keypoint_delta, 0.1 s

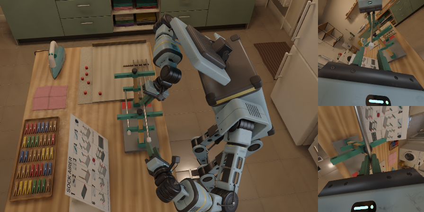R -53 1042 917, -57 82 -8, -81 -58 -11, 9. L -12 1038 667, -31 13 94, 57 82 7, 38. Base. Camera 1384, 1 76 65, 100 -2 0

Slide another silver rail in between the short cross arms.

R500500500493494499507504501 L491506525501495502501495501 B500500500
